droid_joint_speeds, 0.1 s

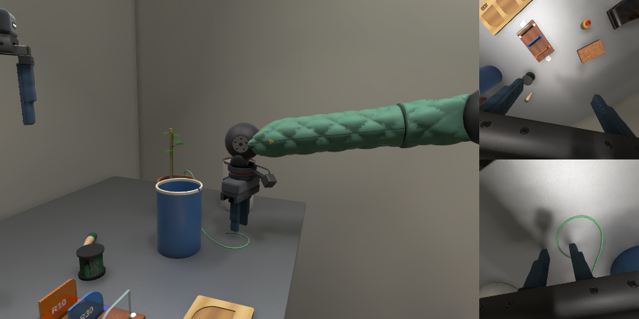R joints 81 26 -94 79 -97 80 -159, 894 -61 31, 0 0 -100, -55 83 0, 33. L joints 96 63 -86 107 -85 98 -135, 739 390 313, 0 0 -100, 0 100 0, 110. Torso joints 719. Camera 273 258 357, 87 -44 -23, -44 -90 5

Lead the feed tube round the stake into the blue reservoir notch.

[-0.03, 0.01, -0.01, 0.01, -0.02, -0.03, 0.00, 0.70, 0.00, 0.00, 0.00, 0.00, 0.00, 0.00, 0.00, 0.00, 0.000]
